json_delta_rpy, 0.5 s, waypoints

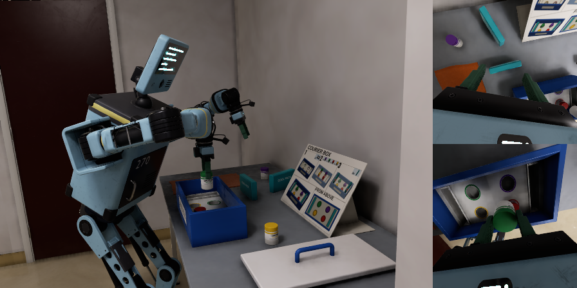R 367 8 220, 0 0 -100, 58 -82 0, 47. L 419 409 311, 33 6 -94, 19 -98 1, 80. Base. Camera 898 -1176 591, -37 91 -19, 93 36 -6

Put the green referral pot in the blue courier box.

{"right": {"position": {"x": -28.8, "y": 121.3, "z": -90.1}, "rotation": {"roll": 0.2, "pitch": 0.0, "yaw": 0.1}, "grip": 0.35}, "left": {"position": {"x": 0.1, "y": -0.1, "z": -0.3}}, "base": {"forward": -0.2, "left": -0.1, "turn_left": 0.0}}
